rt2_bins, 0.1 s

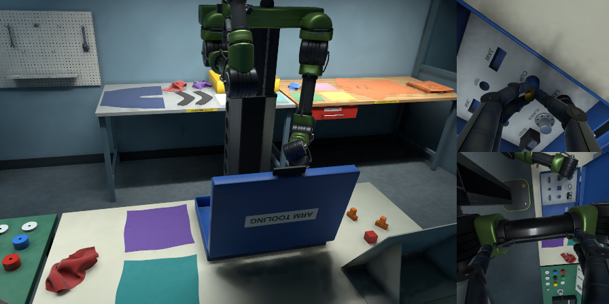R 264 -216 668, 0 0 -100, 100 0 0, 126, tips 0 -75 146, 12 74 147, -12 74 147. L 518 36 75, -4 -4 -100, 88 48 -5, 3, tips 0 10 145, 12 -11 147, -12 -10 146. Base. Camera 1546 -503 864, -87 21 -44, 21 98 3

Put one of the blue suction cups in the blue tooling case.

0 128 128 128 128 128 128 0 128 128 128 128 128 128 128 128 128 128 128 128 128 128 128 255 128 128 128 128 128 128 128 128 128 128 128 128
